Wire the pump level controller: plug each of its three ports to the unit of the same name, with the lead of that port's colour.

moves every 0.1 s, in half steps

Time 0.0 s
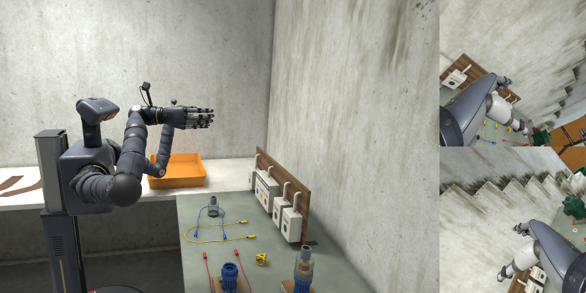C516 R486541508586499552552498414096t515488623i521606624m504606625r487607622l472604602e435587439 L474573633537497407407499463096t515512623i521394624m504394625r487393622l472396602e414652656

hold
R500494500 L500494500
R500482500e500484500 L500482500e500484500
R500468500e500466500 L500468500e500468500
R497454501e500456500 L497454501e502454501
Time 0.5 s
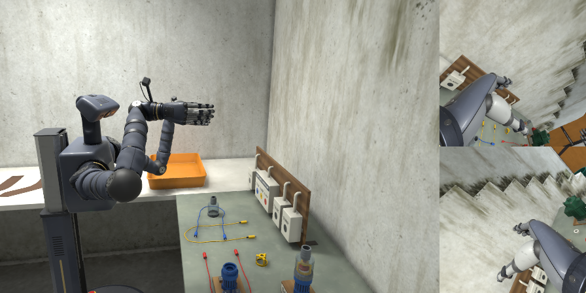C516 R486536508586499552552499414096t515488623i521606624m504606625r487607622l472604602e436583440 L474568633537497407407499463096t515512623i521394624m504394625r487393622l472396602e414649656

R497450501e501456503 L497450501e503452502
R500454500e502458501 L500456500e501456503
R500460500e500460500 L500460500e500460500
R500460500e500460500 L500458500e500460500
R498460499e500460500 L500458500e500460500
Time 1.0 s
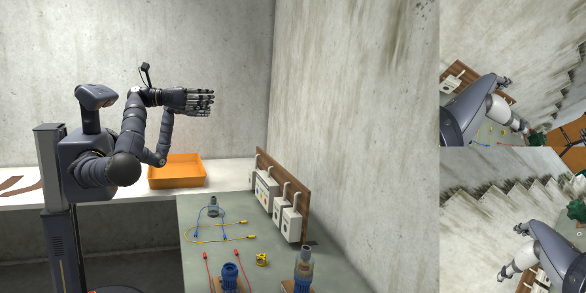C516 R486524508586499552552499414096t515488623i521606624m504606625r487607622l472604602e436572440 L474556633537497407407499463096t515512623i521394624m504394625r487393622l472396602e415637657

R500460500e500460500 L500460500e498460499
R500464500e499462497 L500466500e497464498
R500476500e498468496 L500476500e493474496
R500490500
hold
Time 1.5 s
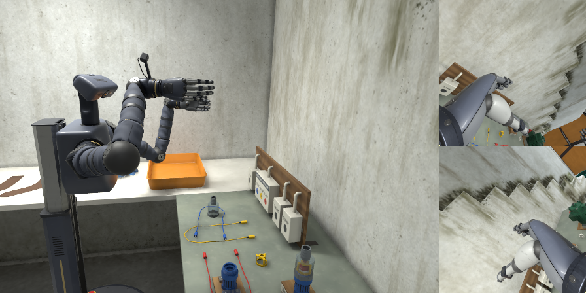C516 R486517508586499552552498414096t515488623i521606624m504606625r487607622l472604602e436563439 L474550633537497407407499463096t515512623i521394624m504394625r487393622l472396602e414629656

hold
hold
hold
B500500498
L498498499 B501500491
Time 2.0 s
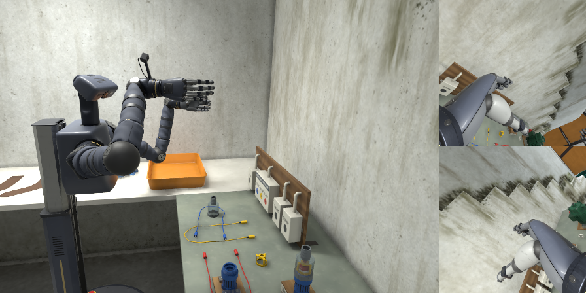C516 R486517507586499551551498414096t515488623i521606624m504606625r487607622l472604602e435564439 L474549633537497407407499463096t515512623i521394624m504394625r487393622l472396602e414629656

B502500477
R499500497 B503500462
L503500495 B504500448
R500500493 L502498494 B505500438
R499500494 L501498496 B506500431
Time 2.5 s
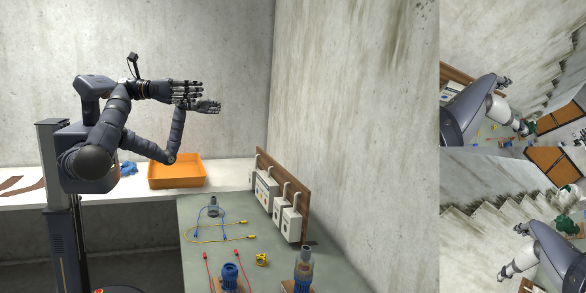C516 R478517485593499536536498407096t515488623i521606624m504606625r487607622l472604602e420564429 L489549611520497402402499480096t515512623i521394624m504394625r487393622l472396602e431629646

B506500427
B506500425
B506500426
B506500431
B505500438
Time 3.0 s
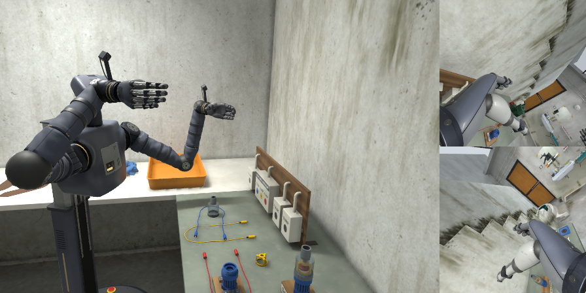C516 R460517455599499510510499401096t515488623i521606624m504606625r487607622l472604602e388564416 L503549573494497400400499506096t515512623i521394624m504394625r487393622l472396602e457629623

B504500448
B503500460
B502500474
R502498504 L499500504 B501500489
R504498505 L500500507
